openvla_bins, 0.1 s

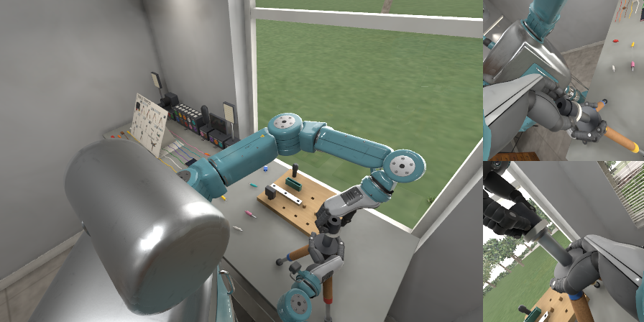R 247 229 680, 9 -58 81, 100 3 -9, 35, tips 16 21 123, 24 74 124, 7 68 124. L 241 166 588, 7 76 65, 98 -16 9, 33, tips 15 -23 124, 24 -72 125, 6 -72 125. Base. Camera 863, -6 -76 -65

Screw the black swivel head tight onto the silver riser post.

128 128 128 128 128 128 55 128 128 128 128 128 128 128 128 128 128 129 129 128 132 132 39 129 116 125 128 133 126 128 133 126 128 128 128
